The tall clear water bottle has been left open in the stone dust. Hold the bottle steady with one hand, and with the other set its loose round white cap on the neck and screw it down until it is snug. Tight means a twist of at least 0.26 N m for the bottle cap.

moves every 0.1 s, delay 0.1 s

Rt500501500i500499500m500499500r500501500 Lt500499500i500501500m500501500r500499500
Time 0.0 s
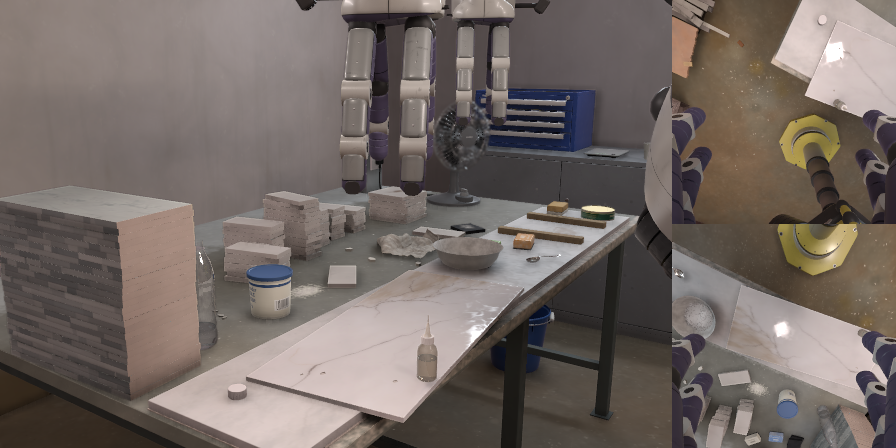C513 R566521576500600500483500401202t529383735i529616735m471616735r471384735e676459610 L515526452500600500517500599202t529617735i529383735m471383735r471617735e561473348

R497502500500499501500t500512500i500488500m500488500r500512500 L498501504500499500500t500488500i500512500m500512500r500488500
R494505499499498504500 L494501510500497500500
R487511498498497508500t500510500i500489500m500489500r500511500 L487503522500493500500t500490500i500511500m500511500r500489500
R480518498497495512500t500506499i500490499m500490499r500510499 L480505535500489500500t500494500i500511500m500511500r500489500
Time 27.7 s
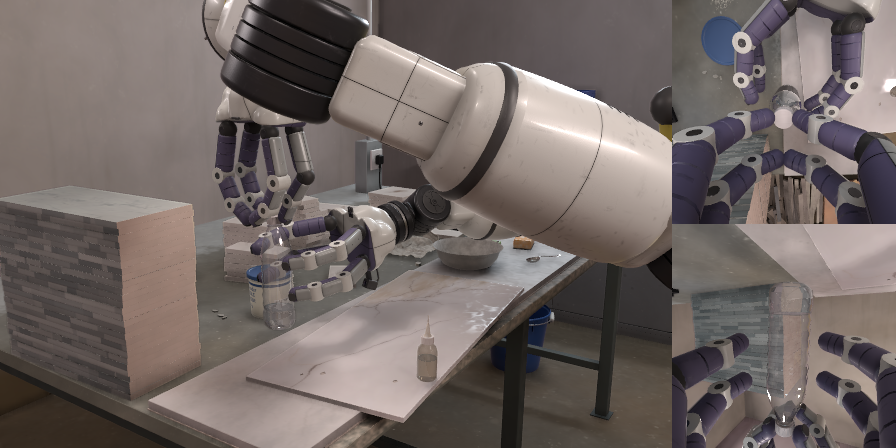C513 R474590550417519447554500416090t530442734i529558734m471558734r471442734e655575634 L468562543500600500578500438021t529522735i529476734m471490730r471511729e489496428

R520495514 L496500500i502523491m500508497r500492497
R528493519 L491500501500499500500t501484494i502523491
R529493520 L482501503i502523491
R524493516 L474501504i502523491
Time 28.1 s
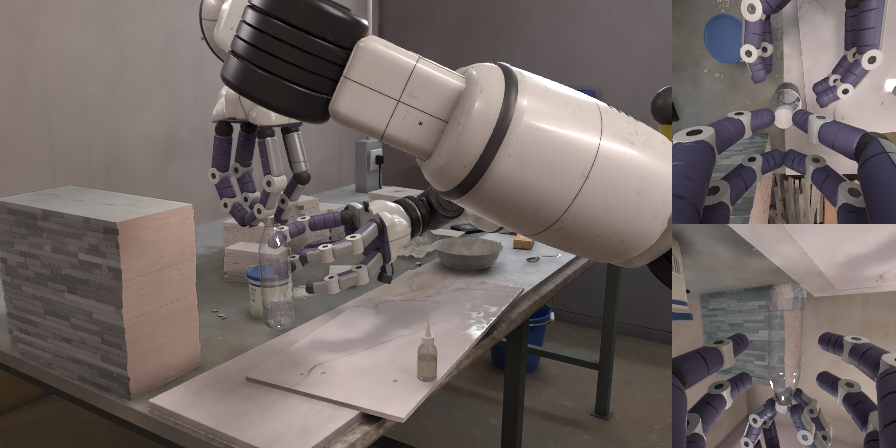C513 R483588556417519448553500415090t530442734i529558734m471558734r471442734e661570641 L466562544500600500579500438021t529522735i529475735m471490730r471511730e489496429

R517496510 L469502505500499500500i502523491
R510498506 L469503506i502523491
R505499502 L469504507500499501500i502523491
L469505508i502523491e497504517
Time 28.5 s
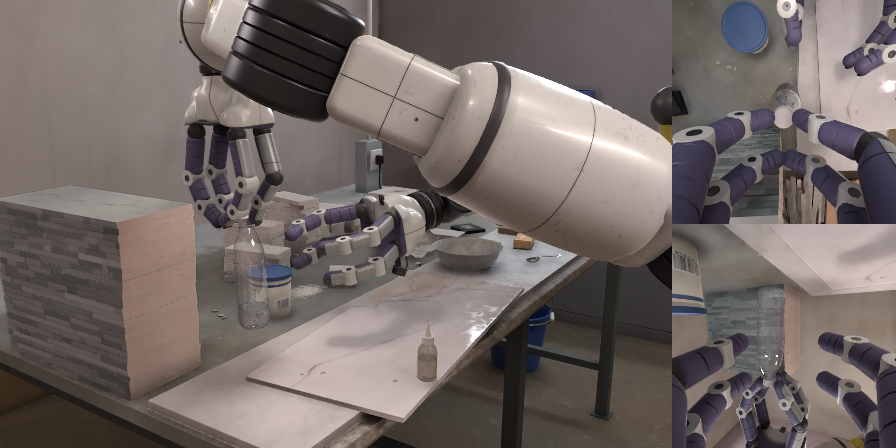C513 R489586560417519448553500415090t530442734i529558734m471558734r471442734e668568648 L453563546502600500579499439021t530522735i529475735m471490730r471511730e488496434

L472508509500499502500i502523491
L474510510i502523491
L481512509500499502500i502523491
L487514507500499502500i502523491
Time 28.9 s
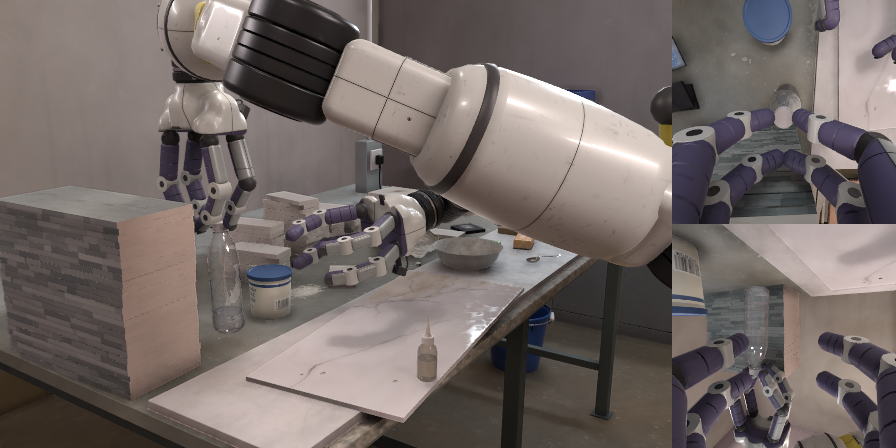C513 R489586560417519447554500416090t530442734i529558734m471558734r471442734e669569648 L443566549502600500580498440021t530522735i529475735m471490730r471511730e487497442

L492515504i502523491
L496512502i502523491
L499508501i502523491
L500505500501499501500i502523491
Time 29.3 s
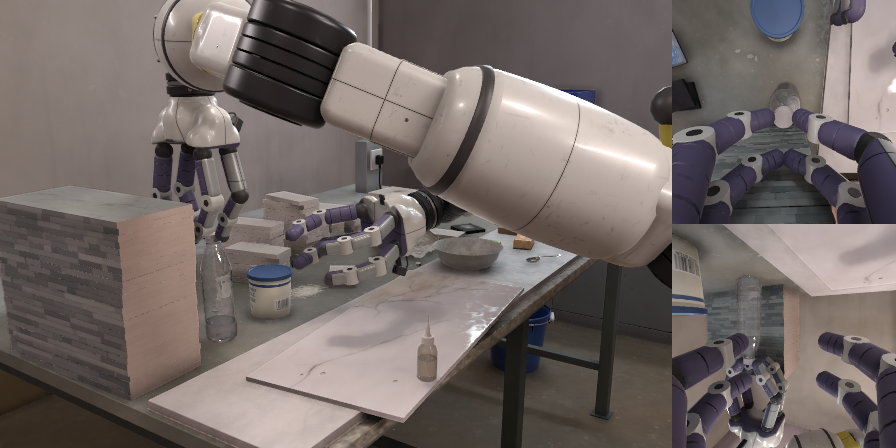C513 R489586560417519447554500416090t530442734i529558734m471558734r471442734e669569648 L439573551501600499580499440021t530522735i529475735m471490730r471511730e486499445

Li502523491
Li502523491
Li502523491
Li502523491
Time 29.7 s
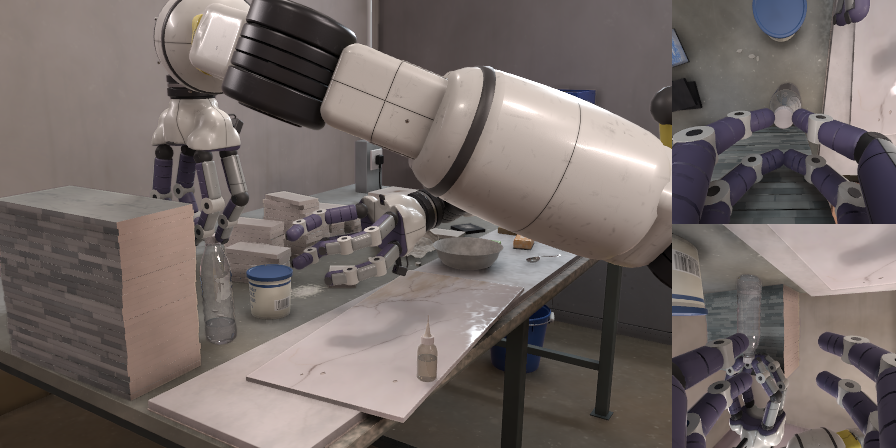C513 R489586560417519447554500416090t530442734i529558734m471558734r471442734e669569648 L439573551500600500581500441021t530522735i529475734m471490730r471511730e486499443

L500500500i502523491
Li502523491
Li502523491
Li502523491
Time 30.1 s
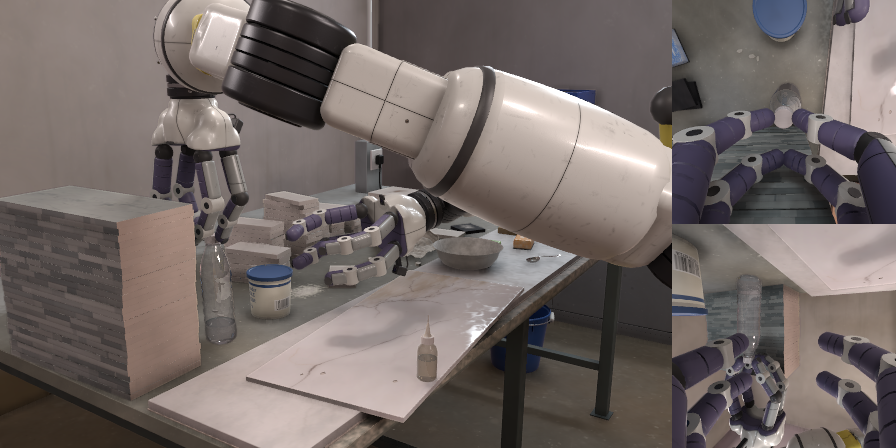C513 R489586560417519447554500416090t530442734i529558734m471558734r471442734e669569648 L439573551500600500581500441021t530522735i529475734m471490730r471511730e486499443

L500500500i502523491
Li502523491
Li502523491
hold
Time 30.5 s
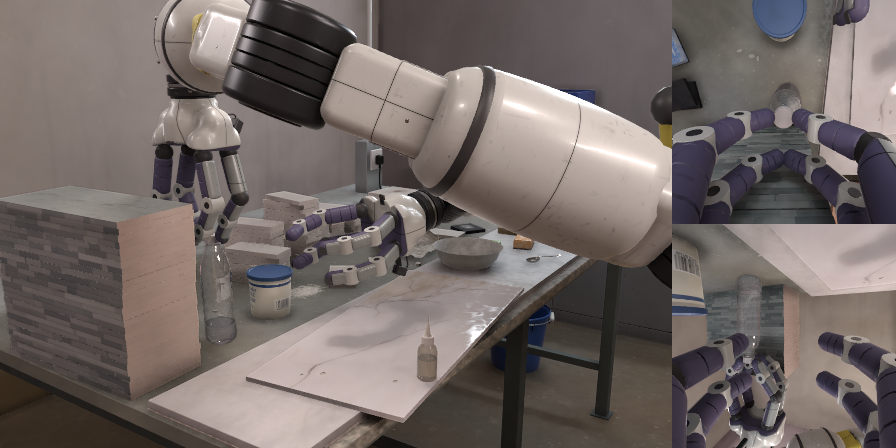C513 R489586560417519447554500416090t530442734i529558734m471558734r471442734e669569648 L439573551500600500581500441021t530522735i529475735m471490730r471511730e486499444

Lt500486495m500507497r500493497
Lt500493498i500511497m500502499r500497499
Lt500501500i500499500m500498500r500502500
Lt500502500i500497500m500496500r500504500
Lt500504500i500496500m500494500r500506500
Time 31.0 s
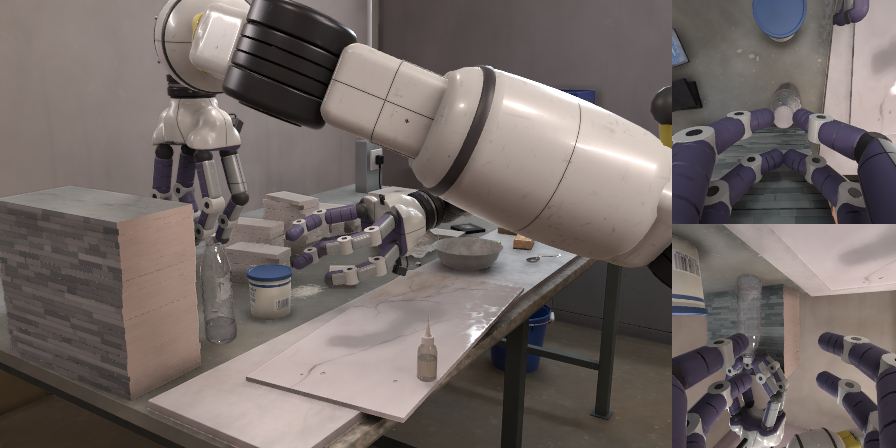C513 R489586560417519447554500416090t530442734i529558734m471558734r471442734e669569648 L439573551500600500581500441023t530523735i529475735m471489730r471511730e486499444

Lt500511499i500489499m500484502r500516502
Lt500520499i500482499m500475503r500525503
Lt500515500i500488500m500477504r500523504
Lt500507500
